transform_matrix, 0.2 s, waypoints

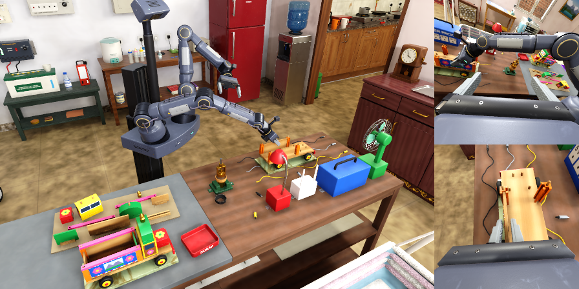R 678 193 112, 39 51 -77, 80 -61 0, 17. L 369 193 357, 54 -74 -40, -68 -66 31, 110. Base. Camera 1063 -1225 995, -41 74 -53, 88 48 0
right matrix: 0.467 0.795 0.387 0.678 0.614 -0.606 0.505 0.193 0.636 0.002 -0.772 0.112; gripper: 0.017
left matrix: 0.496 -0.679 0.540 0.369 -0.101 -0.664 -0.741 0.193 0.862 0.313 -0.398 0.357; gripper: 0.110
base: 0.000 0.000 0.000

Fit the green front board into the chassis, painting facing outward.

right matrix: 0.466 0.795 0.388 0.676 0.614 -0.606 0.505 0.190 0.637 0.002 -0.771 0.121
left matrix: 0.495 -0.680 0.541 0.369 -0.102 -0.664 -0.741 0.193 0.863 0.312 -0.398 0.357
